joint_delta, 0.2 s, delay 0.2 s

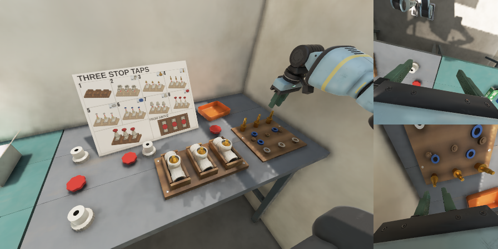R joints 127 61 -88 52 89 -86 -8, 598 -605 911, 17 -1 -98, 1 100 0, 30. L joints 140 64 -80 134 -66 103 -106, 349 260 995, 0 0 -100, 0 100 0, 110. Torso joints 334. Base. Camera 217 -32 1247, 73 -29 -62, -37 -93 0

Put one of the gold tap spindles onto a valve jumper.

R469510477516518548506500 L497501498501497498499500 T502 B500500500
